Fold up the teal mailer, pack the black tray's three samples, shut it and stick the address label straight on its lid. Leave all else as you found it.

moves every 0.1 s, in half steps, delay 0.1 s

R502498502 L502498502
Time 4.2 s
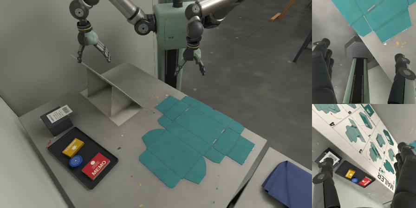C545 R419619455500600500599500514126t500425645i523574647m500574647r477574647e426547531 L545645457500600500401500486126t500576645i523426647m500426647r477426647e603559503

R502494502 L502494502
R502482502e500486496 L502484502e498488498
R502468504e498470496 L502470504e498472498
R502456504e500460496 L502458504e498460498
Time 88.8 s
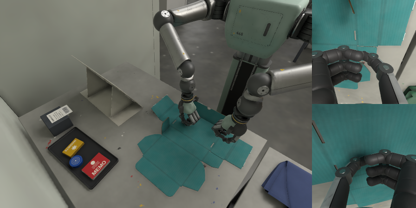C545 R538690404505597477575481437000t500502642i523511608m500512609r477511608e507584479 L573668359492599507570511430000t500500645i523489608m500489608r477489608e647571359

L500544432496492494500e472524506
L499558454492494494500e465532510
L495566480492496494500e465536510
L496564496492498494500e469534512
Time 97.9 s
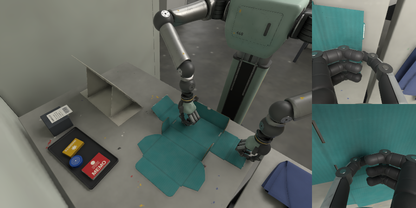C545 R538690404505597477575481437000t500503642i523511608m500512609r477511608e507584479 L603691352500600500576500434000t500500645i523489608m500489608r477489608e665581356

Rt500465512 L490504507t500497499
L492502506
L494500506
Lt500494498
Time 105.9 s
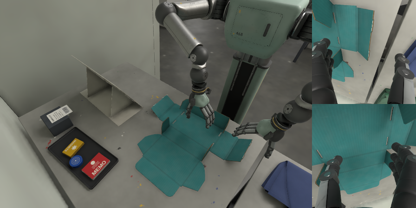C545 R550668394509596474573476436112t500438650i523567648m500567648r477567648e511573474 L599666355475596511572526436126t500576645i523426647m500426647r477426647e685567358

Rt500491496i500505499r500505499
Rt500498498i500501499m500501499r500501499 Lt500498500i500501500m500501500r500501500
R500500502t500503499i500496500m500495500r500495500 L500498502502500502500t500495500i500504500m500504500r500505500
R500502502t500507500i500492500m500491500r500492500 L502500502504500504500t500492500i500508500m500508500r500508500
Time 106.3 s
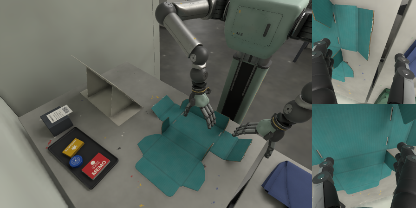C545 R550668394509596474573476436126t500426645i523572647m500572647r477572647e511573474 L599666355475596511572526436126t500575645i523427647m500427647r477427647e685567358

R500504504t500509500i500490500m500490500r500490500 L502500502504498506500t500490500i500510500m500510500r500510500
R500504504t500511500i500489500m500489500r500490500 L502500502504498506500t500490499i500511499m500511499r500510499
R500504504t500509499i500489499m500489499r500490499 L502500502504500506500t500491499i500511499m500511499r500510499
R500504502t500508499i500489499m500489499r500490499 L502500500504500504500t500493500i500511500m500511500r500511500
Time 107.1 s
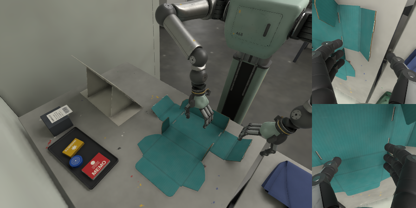C545 R549671394509596474573476436086t500443645i523547647m500547646r477548647e511574474 L600667355467593518570537439088t500557645i523452646m500452646r477452646e691570358

R500504502t500510500i500488500m500488500r500489500 L502500502504500506500t500491499i500512500m500512500r500512500
R498504502t500510500i500488500m500488500r500488500 L502500502504500506500t500490500i500512500m500512500r500512500
R500502504t500510500i500488500m500488500r500488500 L502500500506500504500t500490500i500512500m500512500r500511500
R500502504t500510500i500488500m500488500r500488500 L502500500506500504500t500490500i500505500m500505500r500505500
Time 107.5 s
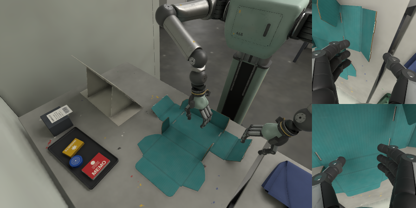C545 R549672394509596474573476436063t500453645i523533646m500533646r477535647e511575474 L600667355463591521569541440065t500548645i523465647m500465647r477466647e694572359

R500504502t500510500i500488500m500488500r500488500 L502502502504500506500t500490500i500505500m500505500r500505500
R500504502t500511500i500495500m500495500r500489500 L502502502504500506500t500490500
R500502504t500511500i500495500m500495500r500495500 L502500502504500504500t500489500
R500502504t500512500i500497500m500497500r500496500 L502498502504500506500t500495499i500503499m500503499r500503499
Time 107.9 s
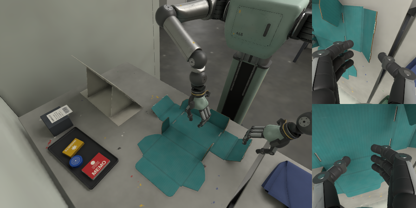C545 R549673394509596474573476436041t500464645i523522647m500522646r477522647e511576474 L600668355460588524567546442049t500538645i523471647m500471647r477471647e696574359

R500504504t500512500 L502500502506500506500t500499500i500501500m500501500r500501500
R500504502t500502499i500499500m500499500 L502502500506500504500t500498500
R500504502t500509497i500494498m500494498r500494498 L502502500504500504500
R500504504t500503500i500499500m500499500r500499500 L502500502504500506500t500489498i500505499m500505499r500505499
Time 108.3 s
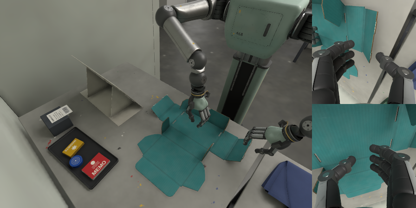C545 R549674394509596474573476436029t500473645i523520646m500519646r477519647e511576474 L601669354456586527565551444043t500534645i523472646m500472646r477472646e697575360

R502504504t500504500 L502500502504500506500t500498500i500499500m500499500r500499500
R502502502t500503501m500502501r500502501 L502500502506500506500t500498500i500499500m500499500r500499500
R500502502t500505499i500498500m500498500r500498500 L502500502506500506500
R500504502498498500500t500500501i500501500m500501500r500501500 L502500500504498504500
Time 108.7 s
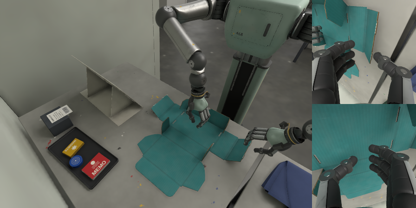C545 R549675394509596474573476436023t500478645i523518646m500518646r477518647e511577474 L601669354452583530562556446039t500529645i523473646m500473646r477473646e699577360

R500504504t500501500 L502500502504498504500
R500504504500500500500 L500500502504500506500
R498502504 L502500502504500506500
R500502502 L502500502506500504500
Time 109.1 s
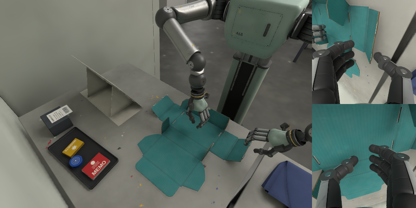C545 R549676394509596474574476437022t500479645i523519646m500519646r477519647e511578474 L601669354449580532561560448039t500529645i523472646m500472646r477472646e701578361

R500504502 L502500502506500504500
R500506502 L500502500504500506500
R498516504 L500506502
R500532504 L500514504
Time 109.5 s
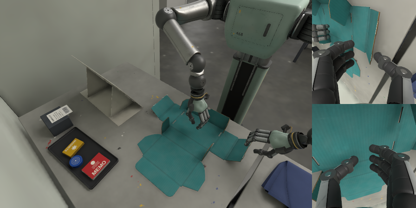C545 R549678394509596474574476437022t500479645i523519646m500519646r477519647e511579474 L602670354446576535558564450039t500529645i523472646m500472646r477472646e702579361

R500542504e507522490 L500518504500500500500
R500542504 L500518502
R500534502 L500518502
R500530504 L500518502
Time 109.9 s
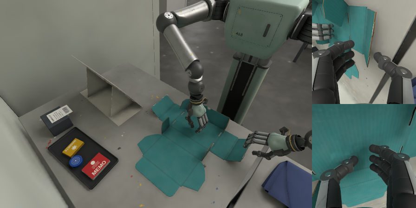C545 R549687394509596474574476437022t500479645i523519646m500519646r477519647e511583472 L602674354446576535558564450039t500529645i523472646m500472646r477472646e701581361

R500526504 L500518502
R502532504 L500518502
R504532502t500496503 L500512502
R506528500500498498500t500493504
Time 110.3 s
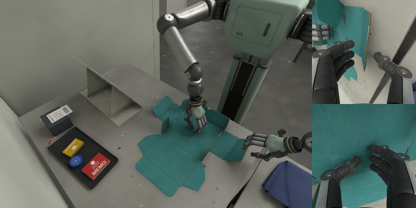C545 R548689395508596474574477436016t500485641i523519646m500519646r477519647e512585472 L602678355446576535558564450039t500529645i523472646m500472646r477472646e699583360

Rt500491506
Rt500492505r500499500 L500500498
Rt500496503i500498499m500498499r500497499
Rt500499502i500496499m500496499r500496499
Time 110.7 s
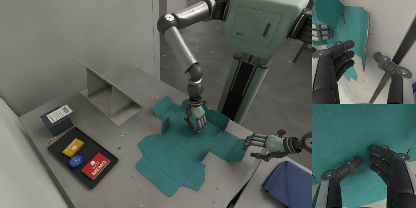C545 R548689395508596475574477437015t500486641i523519646m500519646r477519647e512585472 L602679354446576535558564450039t500529645i523472646m500472646r477472646e699583360

L498500498
Rt500500502 L498498496
R508524500t500498503
Rt500497503
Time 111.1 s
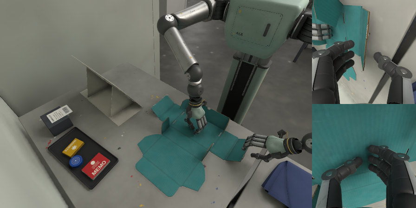C545 R548690394509596474574476437009t500488640i523517645m500515645r477515646e512586471 L602679354446576535558564450039t500529645i523472646m500472646r477472646e699583360

Rt500495504i500500501m500501500r500501500
Rt500493504
R506524502t500492505i500501502m500502501r500502501
R506528502m500502501
R506530502i500502502
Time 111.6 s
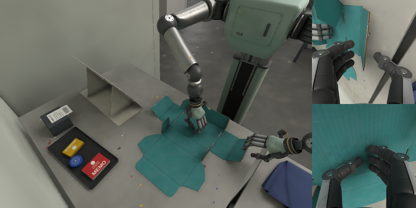C545 R548690394509596474574476437010t500489639i523516644m500516646r477516646e512586472 L602678354446576535558564450039t500529645i523472646m500472646r477472646e699583360

R506532502r500501500 L498500500
Rt500491505m500501500
hold
hold
L494514504e488500495
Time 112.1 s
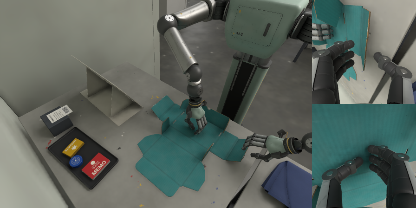C545 R548690394510596474574476437011t500489639i523516644m500518646r477518646e512586472 L601678354446576535558564450039t500529645i523472646m500472646r477472646e699583360

Rt500492505 L490530507e480508493
Ri500501502 L487536509e478512493
Rt500493505m500499500 L487532511
L481518517
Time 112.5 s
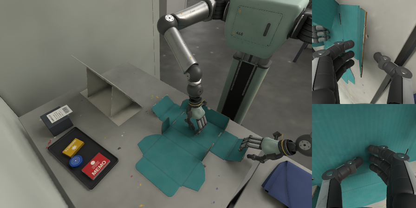C545 R548690394510596474574476437011t500489639i523516644m500518646r477518646e512586472 L599684356446577535558564450039t500529645i523472646m500472646r477472646e696584359

L475508521
L471502524
L471500524
Rt500492505i500502502m500501500 L473500525
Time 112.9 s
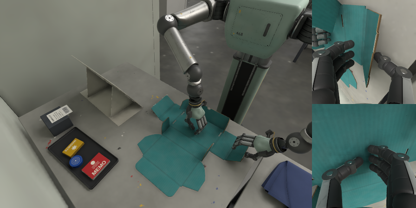C545 R548690394510596474574476437010t500489639i523516644m500517646r477518646e512586472 L594686360446577535558564450039t500529645i523472646m500472646r477472646e692586358

L475498525
Rt500491505 L481490515
L488482507
L492476506
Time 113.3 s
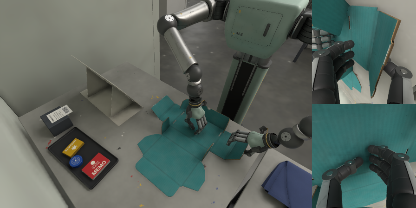C545 R548690394510596474574476437011t500489639i523516644m500518646r477518646e512586472 L589685364446577535558564450040t500530645i523472646m500472646r477472646e689587357

Rt500492505 L492474508
Ri500501502 L487470509
L483466513t500498500
L481466517
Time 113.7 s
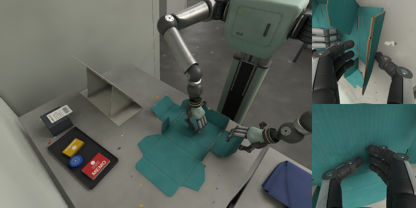C545 R548690394509596474574476437011t500489639i523516644m500518646r477518646e512586472 L587679366446577535558564450041t500531645i523472646m500472646r477472646e690585357

L477464521t500497500e490482495
L473466523e484482495
L471470526t500496499e482488497
L471476526e480492497
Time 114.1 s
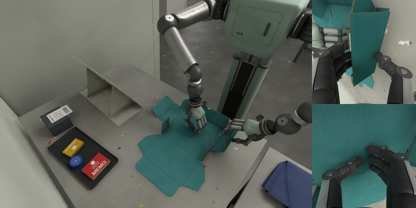C545 R548690394509596474574476437011t500489639i523516644m500518646r477518646e512586471 L582671370446577535558564450041t500531645i523472646m500472646r477472646e688581357

L471480526t500496499
L475486521
L485488513500500498500t500497500
L509470490491500489500
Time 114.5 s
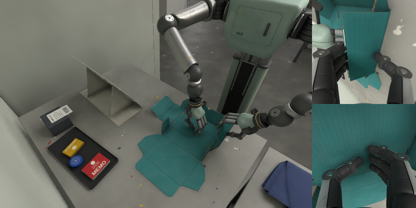C545 R548690394510596474574476437011t500489639i523516644m500518646r477518646e512586472 L577667375446577535558564450039t500529645i523472646m500472646r477472646e685580356

L532450470481500479500t500498500
L530446460477500473500
L510454457478502469500
L470472456478502467500t500501500e396438504
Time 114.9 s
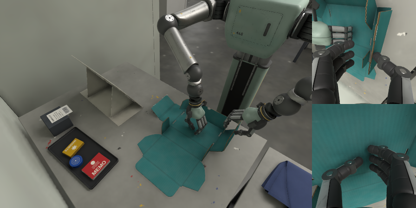C545 R548690394509596474574476437011t500489639i523516644m500518646r477518646e512586472 L582657369459588524567547442038t500528645i523472646m500472646r477472646e683571357

L432490458480502467500t500502500e353446512
L410500459480502467500e324460528
L406506461480500467500e321476546
L410506463482500469500e322490564
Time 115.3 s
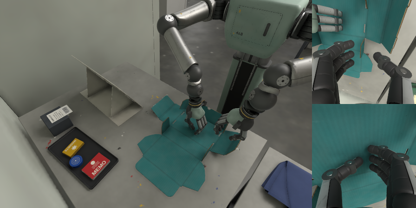C545 R548690394510596474574476437011t500489639i523516644m500518646r477518646e512586471 L568655359482598511574520436039t500529645i523472646m500472646r477472646e655560359

L416506465484502471500e331504581
L439504475487502479500
L473502488
Ri500501502
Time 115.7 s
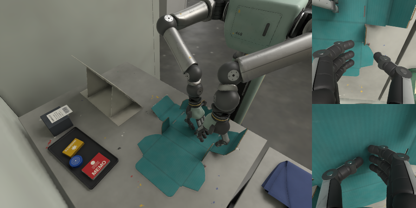C545 R548690394510596474574475437011t500490639i523516645m500518646r477518646e512586471 L553656353500600501575500434039t500529645i523472646m500472646r477472646e622560374

hold
Rt500491505
Ri500502502
hold
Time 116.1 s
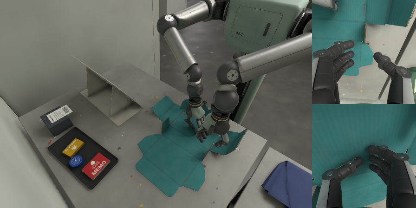C545 R548690394510596474574475437011t500489639i523516644m500518646r477518646e512586472 L553656353500600501575500434039t500529645i523472646m500472646r477472646e621560375

L500502500
hold
L500502498
hold
L502502498
L502510498t500498500i500502500m500502500r500502500
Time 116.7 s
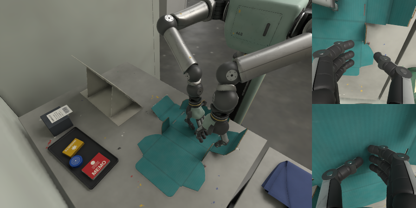C545 R548690394510596474574475437011t500489639i523516644m500518646r477518646e512586472 L553656353500600500575500434039t500529645i523472646m500472646r477472646e620561375

L500536498t500495500i500505500m500505500r500505500
L500562498
L502572498t500496500i500505500m500505500r500505500
L502566498500498500500i500501500m500501500r500501500
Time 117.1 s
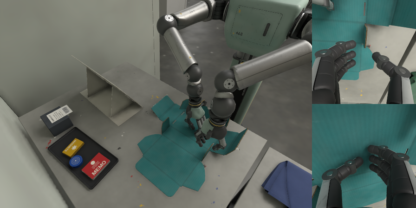C545 R548690394510596474574475437011t500489639i523516644m500518646r477518646e512586472 L553665353500600501575500434032t500526645i523476646m500476646r477476646e619565374

L500552498t500489497i500505499m500505499r500505499
L500542500t500498500i500502500m500502500r500502500
L500538498t500494498i500504499m500504499r500504499
L502536498t500503502i500500501m500500501r500500501
